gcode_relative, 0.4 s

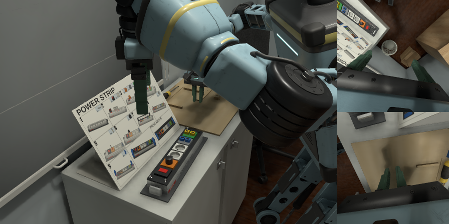R 339 -369 100, 1 0 -100, 91 -41 0, 17. L 509 263 459, 0 0 -100, 0 100 0, 110. Base. Camera 457 838 753, 1 -86 -51, -100 1 -2

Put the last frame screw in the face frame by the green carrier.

T1 G91 G1 X-29.7 Y-89.0 Z-0.9
